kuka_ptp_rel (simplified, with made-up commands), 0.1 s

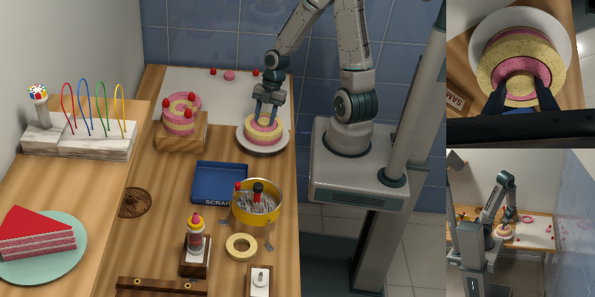R joints 63 21 37 142 11 24 -111, 346 -88 953, 9 28 -96, -96 28 -1, 45. Torso joints 581. Base. Camera 295 1381 2095, 10 -74 -66, -99 -16 3

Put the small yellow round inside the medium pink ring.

PTP_REL {A1 -0.03, A2 0.06, A3 -0.05, A4 -0.07, A5 -0.04, A6 0.04, A7 0.02}
GRIP(52.6)
